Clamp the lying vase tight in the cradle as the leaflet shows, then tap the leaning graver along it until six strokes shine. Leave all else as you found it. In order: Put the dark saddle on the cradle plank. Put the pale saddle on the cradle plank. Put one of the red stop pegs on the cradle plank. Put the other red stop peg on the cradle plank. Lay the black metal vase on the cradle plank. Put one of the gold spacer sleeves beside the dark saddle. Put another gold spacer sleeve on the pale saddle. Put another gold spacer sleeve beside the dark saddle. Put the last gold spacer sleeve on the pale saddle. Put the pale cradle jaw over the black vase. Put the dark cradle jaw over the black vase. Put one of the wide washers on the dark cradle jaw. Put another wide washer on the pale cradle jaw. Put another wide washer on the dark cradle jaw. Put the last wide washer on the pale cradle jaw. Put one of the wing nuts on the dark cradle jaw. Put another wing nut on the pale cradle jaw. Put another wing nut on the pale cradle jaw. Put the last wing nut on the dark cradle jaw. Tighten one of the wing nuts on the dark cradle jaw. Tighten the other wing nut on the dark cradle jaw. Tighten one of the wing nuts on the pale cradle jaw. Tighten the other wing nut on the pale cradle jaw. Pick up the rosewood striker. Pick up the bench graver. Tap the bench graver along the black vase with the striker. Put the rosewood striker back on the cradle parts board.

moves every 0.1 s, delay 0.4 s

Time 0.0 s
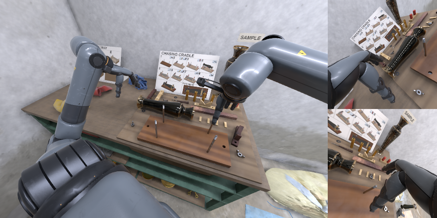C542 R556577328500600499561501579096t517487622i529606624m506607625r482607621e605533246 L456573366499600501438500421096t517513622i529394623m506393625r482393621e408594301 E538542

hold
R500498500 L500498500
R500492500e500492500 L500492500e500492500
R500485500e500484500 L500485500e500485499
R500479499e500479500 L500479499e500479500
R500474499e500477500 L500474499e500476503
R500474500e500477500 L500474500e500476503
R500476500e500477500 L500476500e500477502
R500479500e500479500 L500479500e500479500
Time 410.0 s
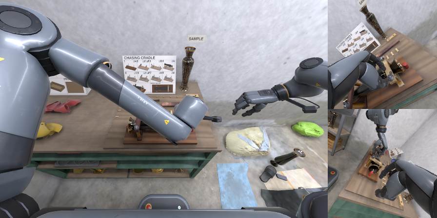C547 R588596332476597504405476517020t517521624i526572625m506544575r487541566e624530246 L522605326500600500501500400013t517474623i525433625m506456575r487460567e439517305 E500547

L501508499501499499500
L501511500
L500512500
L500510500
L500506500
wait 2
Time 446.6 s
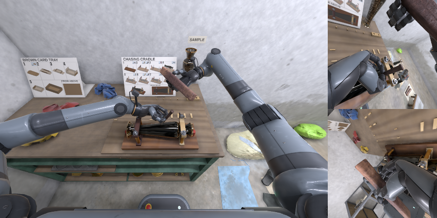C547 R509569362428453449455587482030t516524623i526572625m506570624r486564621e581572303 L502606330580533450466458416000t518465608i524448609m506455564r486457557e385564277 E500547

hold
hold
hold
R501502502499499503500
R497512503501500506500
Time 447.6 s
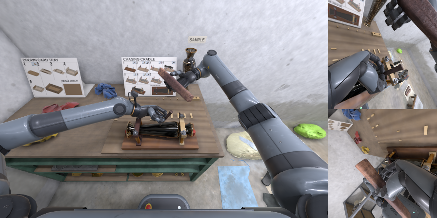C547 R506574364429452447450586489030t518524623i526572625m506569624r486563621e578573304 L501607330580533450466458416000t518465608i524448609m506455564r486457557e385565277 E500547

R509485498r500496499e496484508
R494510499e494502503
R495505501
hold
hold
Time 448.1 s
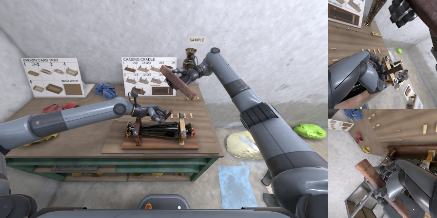C547 R509569364430451448453586483030t516524623i526572625m506570624r486564621e578572305 L501607330580533450466458416000t518465608i524448609m506455564r486457557e385565277 E500547

hold
hold
R497499500501500498500 L495498501502501498500
R494498499502500497500 L491496501503501497500
R492497498503500496500 L492499500502501497500
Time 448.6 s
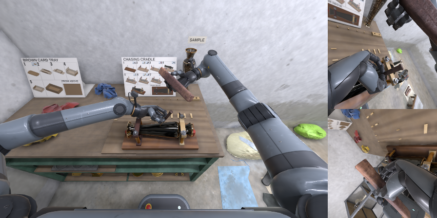C547 R508571364430451448452586483030t516524623i526571625m506570624r486564621e577572305 L501607330580533450466458416000t518465608i524448609m506455564r486457557e385565277 E500547

R492498497503500496500 L497503500
hold
Rt505528491 L501501500
hold
hold
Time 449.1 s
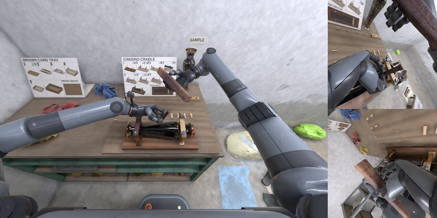C547 R505571363428456447456589486030t516524623i526571625m506570624r486564621e578572305 L499607330581531450463461416000t518465608i524448609m506455564r486457557e384566274 E500547

R499499500
R495507500504502501500
R473549501521511508500 Lt503486494i499518483
R459578501532517513500
R497507500506504503500e506508495
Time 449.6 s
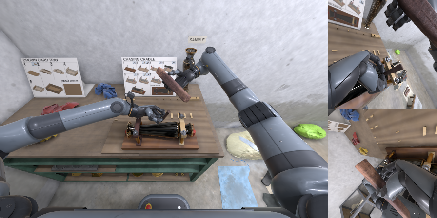C547 R504571363427457446457589486030t517524624i526571625m506570624r486563621e578571305 L499607330581531450463461416000t518465608i524448609m506455564r486457557e384566274 E500547

R541420499475488490500t498529490m500496499r500502501e510452517
R537428498476488489500
R509484497490494495500r500498499
R495511500
R496505502
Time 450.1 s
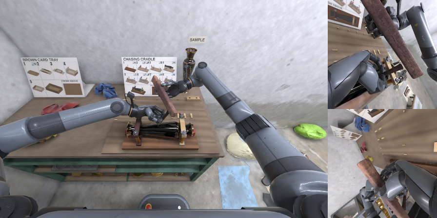C547 R500579363426460446450587505030t519524624i526572625m506569624r486562620e579582300 L499608330581531450463461416000t518466608i524448609m506455564r486457557e384566274 E500547

Rt505527491m500492498r500494498
hold
hold
hold
R497500501500500499500 L496499500501500500500
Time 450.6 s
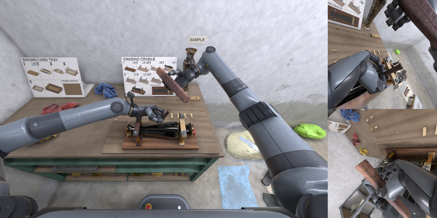C547 R504570363427458446457590487030t516525623i526572625m506570624r486564621e578571304 L499607330581531450463461416000t518466608i524448609m506455564r486457557e384566274 E500547

R496500501501501498500 L493498500502500500500
R495499501501501498500 L495500500
R495499501500501498500 L498503500
hold
hold
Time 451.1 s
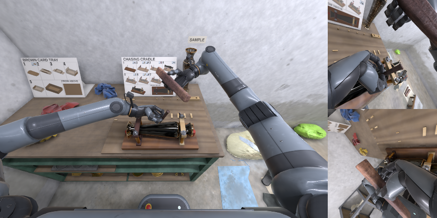C547 R504570363427458446458590487030t517524623i526572625m506570624r486564621e578571305 L498607330581532451463462415000t518466608i524448609m506455564r486457557e384566274 E500547

hold
R503497496504501501500
R501503495510504503500
R477546499525513510500
R459575503533518514500
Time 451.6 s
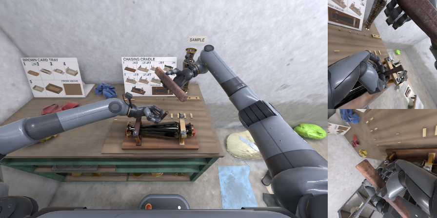C547 R502570364425460447460591488030t517524623i526572625m506570624r486564621e577570305 L497608330581532451463462415000t518466608i524448609m506455564r486457557e383566273 E500547

R495509500506504503500
R543422496475487490500t498529491m500496499r500502501e511451516
R539429495477487490500
R510485496
R495510500498499499500t504527491m500492497r500499500
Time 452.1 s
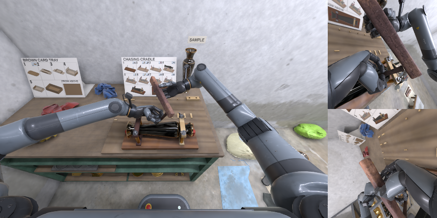C547 R493588363422467447449583524030t525523624i526573625m506566624r486560619e580584298 L496608330581533451463462415000t517466608i524448609m506455564r486457557e383566273 E500547

R495505502
hold
hold
hold
Rt506527492m500492498r500498499
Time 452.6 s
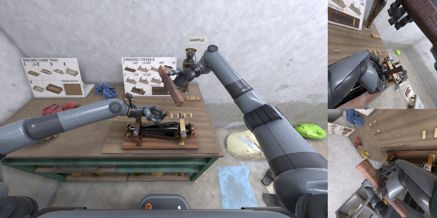C547 R504569362425462446458591496030t515525623i526572625m506571625r486563620e582572303 L497608330581532451463462415000t517465608i524448609m506455564r486457557e383566273 E500547

R501498502501499499500
R504496503503499497500
R508500505509500493500 L500496500
R515510508515500489500t506527491r500497499 L500488500
R518517510519499486500 L498486507501499502500
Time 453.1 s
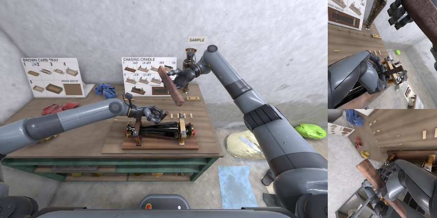C547 R504569362425462446458591496030t515525623i526572625m506571625r486562620e582572303 L497608330581532451463462415000t517465608i524448609m506455564r486457557e383566273 E500547

R520520512521498484500 L494492517501496507500
R519520512522497483500 L491502529501494512500
R519521512522496483500 L488513538501492516500e509487518
R518520511521494483500 L487520543502491518500e513491521
R518520511521493483500 L487521545503491520500e516494523
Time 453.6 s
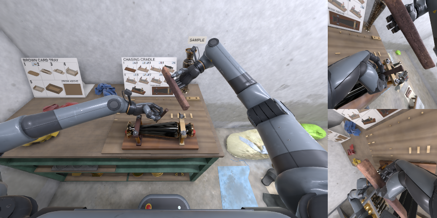C547 R511575366421490439474595518030t517525623i526572625m506570625r486561620e583567304 L496604333581535452465462414000t517465608i524448609m506455564r486457557e383564273 E500547

R517520511521492483500 L487521545503491521500
R516520510520491483500 L488522545503492522500
R516519510519490483500r500500499 L488522545504493523500
R516520510518490483500 L488522544505493524500
R515521509517489482500e506495497 L489522544506493525500
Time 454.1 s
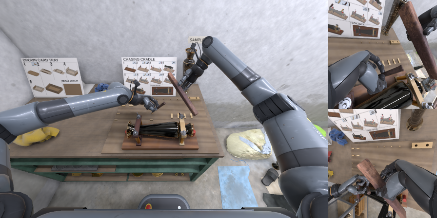C547 R521588372433539437499584554030t517525623i526572625m506570625r486560619e585562304 L489613354572560464491457410000t517465608i524448609m506455564r486457557e388559283 E500547

R515521509517488482500m500491497r500501501e506497497 L490522543506493526500
R515520509517487482500 L490523543507494526500
R515521508516487482500 L490523541508494526500
R515521508516488481500 L492523537509495525500
R514522508515487481500 L493524533509495524500
